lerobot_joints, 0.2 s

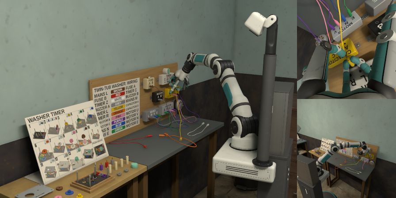R joints 47 38 56 24 60 -46, 645 -504 233, 56 -9 -83, 82 -13 56, 19, tips 0 -17 133, 113 -36 129, 11 14 133, -11 14 133, -113 -37 129. Torso joints 528. Base. Camera -268 1811 721, 42 -88 -22, -90 -43 0
{"j1.pos": 47.3, "j2.pos": 38.0, "j3.pos": 55.9, "j4.pos": 23.9, "j5.pos": 60.1, "j6.pos": -45.7, "grip.pos": 12, "thumb_x.pos": 0.0, "thumb_y.pos": -16.9, "thumb_z.pos": 132.6, "index_x.pos": 112.8, "index_y.pos": -36.5, "index_z.pos": 129.3, "middle_x.pos": 11.1, "middle_y.pos": 13.6, "middle_z.pos": 133.1, "ring_x.pos": -11.2, "ring_y.pos": 13.8, "ring_z.pos": 132.7, "little_x.pos": -113.0, "little_y.pos": -36.7, "little_z.pos": 128.9, "t1.pos": 528.3, "forward.pos": 0.0, "left.pos": 0.0, "turn_left.pos": 0.0}

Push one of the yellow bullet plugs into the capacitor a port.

{"j1.pos": 47.7, "j2.pos": 37.0, "j3.pos": 56.5, "j4.pos": 24.7, "j5.pos": 59.8, "j6.pos": -45.8, "grip.pos": 2, "thumb_x.pos": 0.0, "thumb_y.pos": -17.2, "thumb_z.pos": 132.5, "index_x.pos": 112.0, "index_y.pos": -36.2, "index_z.pos": 129.8, "middle_x.pos": -0.8, "middle_y.pos": 13.7, "middle_z.pos": 128.7, "ring_x.pos": 1.8, "ring_y.pos": 11.8, "ring_z.pos": 126.7, "little_x.pos": -113.4, "little_y.pos": -36.8, "little_z.pos": 128.5, "t1.pos": 528.4, "forward.pos": 0.1, "left.pos": 0.0, "turn_left.pos": 0.0}
